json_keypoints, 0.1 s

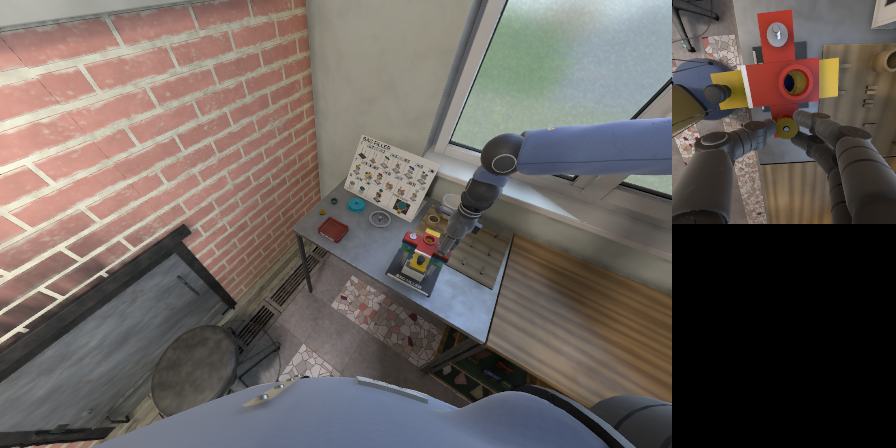R 586 -357 1016, 1 0 -100, 76 -65 1, 19, tips 0 -21 176, 15 21 178, -15 20 178. Base. Head 2 50. Camera 133 -6 1669, 64 3 -77, 4 -100 -1
{"arm": {"points": [584.8, -356.9, 1135.6, 570.9, -344.6, 1015.5, 600.3, -369.6, 1015.7], "thumb": [0.0, -20.7, 176.0], "index": [15.2, 20.7, 178.0], "middle": [-15.2, 20.1, 177.6]}, "base": [0.0, 0.0, 0.000], "head": [0.036, 0.873]}

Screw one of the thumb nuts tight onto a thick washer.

{"arm": {"points": [585.0, -356.3, 1136.1, 576.9, -348.2, 1016.0, 594.3, -364.5, 1016.1], "thumb": [0.0, -8.6, 171.5], "index": [15.2, 8.8, 174.1], "middle": [-15.2, 10.1, 174.6]}}
